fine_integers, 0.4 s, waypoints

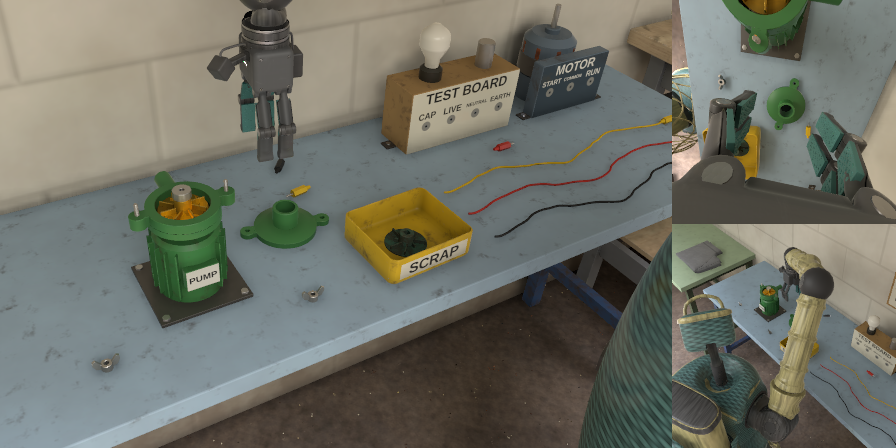R 732 67 975, 0 1 -100, 87 -49 0, 74. Camera 108 717 1519, 47 -63 -62, -78 -63 5
73200,6740,97546,-27061,-15810,-123,7450

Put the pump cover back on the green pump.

72976,3155,90502,-27292,-15508,-129,7451
